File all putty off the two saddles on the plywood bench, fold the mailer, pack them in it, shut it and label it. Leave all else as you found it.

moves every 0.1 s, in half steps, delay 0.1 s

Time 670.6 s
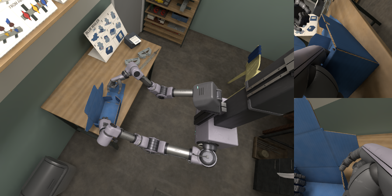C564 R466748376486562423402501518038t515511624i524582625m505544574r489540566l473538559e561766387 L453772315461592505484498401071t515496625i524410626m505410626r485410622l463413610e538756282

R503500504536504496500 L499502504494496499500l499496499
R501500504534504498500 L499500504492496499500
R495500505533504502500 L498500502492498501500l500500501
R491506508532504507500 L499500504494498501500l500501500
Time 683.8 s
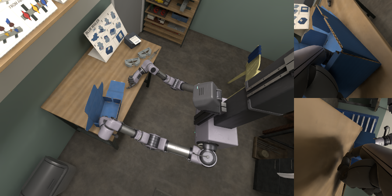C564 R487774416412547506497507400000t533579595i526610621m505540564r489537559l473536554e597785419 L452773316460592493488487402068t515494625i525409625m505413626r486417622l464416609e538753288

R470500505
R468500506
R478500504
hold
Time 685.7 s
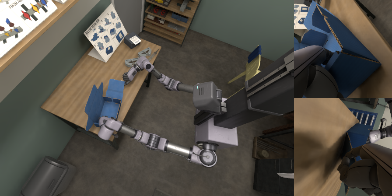C564 R478762415412547506497507400000t533579595i526610621m505540564r489537559l473536554e583778414 L452773316460592493488487402068t515494625i525409625m505413626r486417622l464416609e538753288

R486464476481490483500
R486474476478488481500
R483478475476486480500
R481480471476484478500
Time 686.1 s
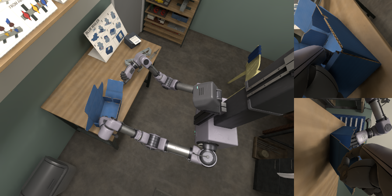C564 R475754409418556493504494400000t533579595i526610621m505540564r489537559l473536554e574769413 L452773316460592493488487402068t515494625i525409625m505413626r486417622l464416609e538753288

R480482467476486478500
R481484463474486480500
R481490463476486480500
R481494461476486480500
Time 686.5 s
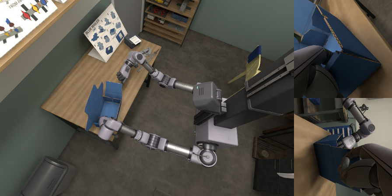C564 R471751401430565472513473405000t533579595i526610621m505540564r489537559l473536554e565758410 L452773316460592493488487402068t515494625i525409625m505413626r486417622l464416609e538753288

R480496457476486478500
R484498454476486478500
R486496454481488483500
R488496455485492486500
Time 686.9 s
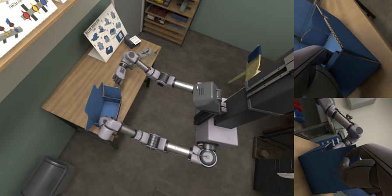C564 R467750391445569453517454413000t533579595i526610621m505540564r489537559l473536554e558744405 L452773316461592493488487402068t515494625i525409625m505413626r486417622l464416609e538753288

R493498473493496493500i500501500
R498500490
hold
hold
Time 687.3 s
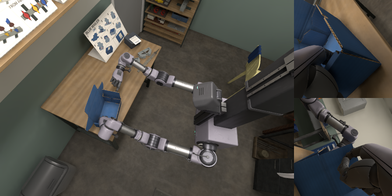C564 R465749384451568445518447417000t533579595i526610621m505540564r489537559l473536554e555737402 L452773316460592493488487402068t515494625i525409625m505413626r486417622l464416609e538753288

Rt500499500
Rt499493508i500499501m500499504r500500501
Rt497472523i500498501m500500523r501497514l501498505
Rt490436531i500496502m500526552r500509545l501498527
Rt486426521i499495503m500559554r497547560l496521550
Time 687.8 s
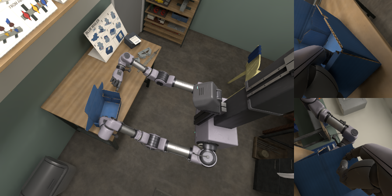C564 R465749384451568446518447417000t532570604i526609622m505538571r489536562l473535556e555737402 L452773316461592493488487402068t515494625i525409625m505413626r486417622l464416609e538753288

Rt485438505i499495502m500557534r495564546l488561544
Rt490465496i500499501m500537509r496553518l487564521
Rm500518500r498525501l492539500
Rr499514498l497513496
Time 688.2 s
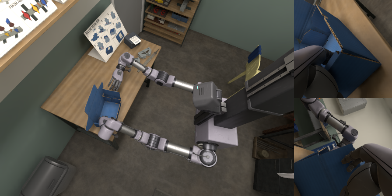C564 R465749384451568446518447417092t516493624i526604625m505596626r485593624l464586610e555737402 L452773316461592493488487402068t515494625i525409625m505413626r486417622l464416609e538753288

Rl498507497
R502500498m500502500
R501504486498500498500
R501508473496500499500
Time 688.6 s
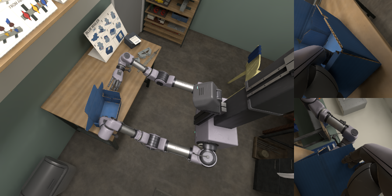C564 R465749384451568446518447417096t515488623i526605625m505606625r484606622l461601604e555737402 L452773316461592493488487402068t515494625i525409625m505413626r486417622l464416609e538753288

R498510466494498501500
R495508462494498501500i500501500
R493508461494498501500
R493510461496496501500i500502499
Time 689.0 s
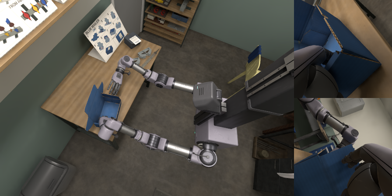C564 R465750377452566443519444419096t515488623i526605625m505606625r484606622l460602603e555742399 L452773316461592493488487402068t515494625i525409625m505413626r486417622l464416609e538753288

R499514462496496501500
R506518464496498501500
R512524465496498501500
R514524467496498501500
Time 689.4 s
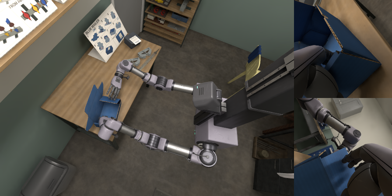C564 R464753369453564439521441422096t515487623i526606624m505606625r484606622l460602603e555746396 L452773316461592493488487402068t515494625i525409625m505413626r486417622l464416609e538753288

R512524467496498501500
R511522472496498501500
R509514482i500499500
Ri500497501
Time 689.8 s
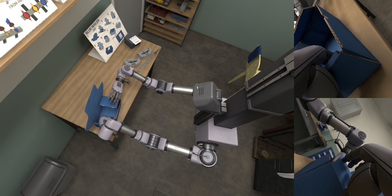C564 R467757362453562437522439424096t515487623i526607624m505606625r484606622l460602603e557755393 L452773316461592493488487402068t515494625i525409625m505413626r486417622l464416609e538753288

R502502498i500496501
Ri500495501
Ri499494502
Rt500501500i499492503m500499500r500499500
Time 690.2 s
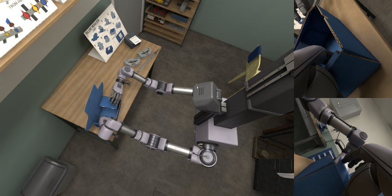C564 R467758361453561436523439424096t515488623i526604624m505606625r484606622l460602603e557756392 L452773316461592493488487402068t515494625i525409625m505413626r486417622l464416609e538753288

R496504503t500504501i499490502m500496500r500495500l501497502
R491506504t500507502i499493501m500492500r501492500l501494503
R489508504t500509501i500497500m500495500r501491500l502493504
R488508502i500503500m500495500r500496500l500498501
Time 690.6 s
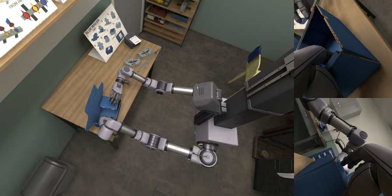C564 R466759361454561436523438425094t515491624i525598626m505602625r484601622l461599605e557754392 L452773316461592493488487402068t515494625i525409625m505413626r486417622l464416609e538753288

Ri500502500m500496500r500497500l500499500
R498502500t500500501i500497501m500499500r500497500l501498501
Rt500504502i499493501l501497502
Rt500504501m500501500
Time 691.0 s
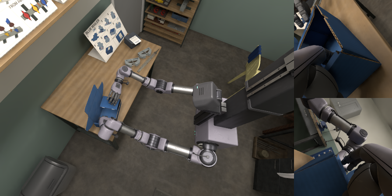C564 R464759362453561436523439425086t515498625i525601626m505597625r485596622l462595606e555751392 L452773316460592493488487402068t515494625i525409625m505413626r486417622l464416609e538753288

Rt500504500m500499500r500499500
Rt500502500m500499500
R500504498506504499500t500502500r500499500l500499500
R497508496518510497500i500496500r500499500
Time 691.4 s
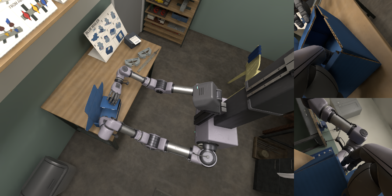C564 R464759362453561436523439424082t515501626i525597626m505597625r485594622l462593608e555751392 L452773316461592493488487402068t515494625i525409625m505413626r486417622l464416609e538753288

R497510494526514495500t500502500
R495510495528516495500m500499500r500499500l500500501
R495510495522514496500t500501500i500497500m500498500r500498500l500499501
Rt500501500
